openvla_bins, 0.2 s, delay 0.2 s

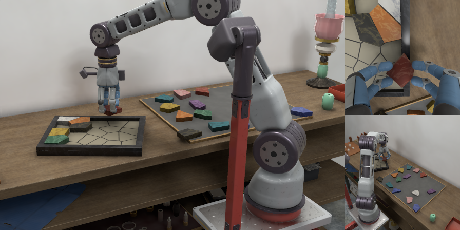R -206 -17 1519, 0 93 37, 1 -37 93, 36, tips 18 -26 130, 18 26 130, -18 25 130, -18 -28 131. Camera 620, 1 -93 -38

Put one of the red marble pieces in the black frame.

108 132 119 127 154 137 43 128 128 128 128 128 128 128 128 128 128 128 128
